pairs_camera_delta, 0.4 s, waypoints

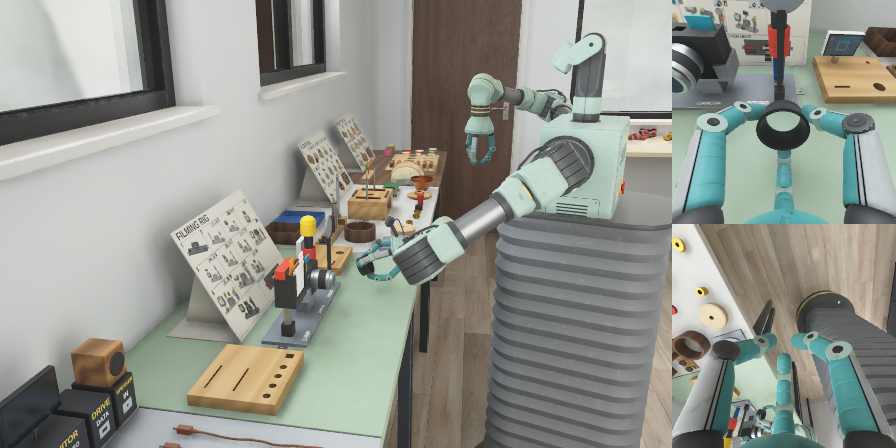R 476 -213 1945, 2 95 30, 49 25 -84, 19, tips 0 -18 146, 15 9 147, -15 9 146. L 85 112 1594, -85 36 38, 0 -73 68, 47, tips 0 30 146, 28 -16 146, -28 -16 146. Base. Camera 670, -2 -95 -30

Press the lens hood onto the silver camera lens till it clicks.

R: position x=+0 y=+0 z=-1 rotation rx=+0.1 ry=+0.0 rz=+0.0 grip=+1 thumb thumb_x=+0 thumb_y=+0 thumb_z=+0 index index_x=+0 index_y=+0 index_z=+0 middle middle_x=-1 middle_y=+0 middle_z=+0 | L: position x=-44 y=+24 z=-105 rotation rx=+3.6 ry=-9.3 rz=+20.2 grip=-15 thumb thumb_x=+0 thumb_y=-20 thumb_z=-8 index index_x=-26 index_y=+14 index_z=-12 middle middle_x=+26 middle_y=+15 middle_z=-13 | base forward=+0 left=+0 turn_left=+0.0
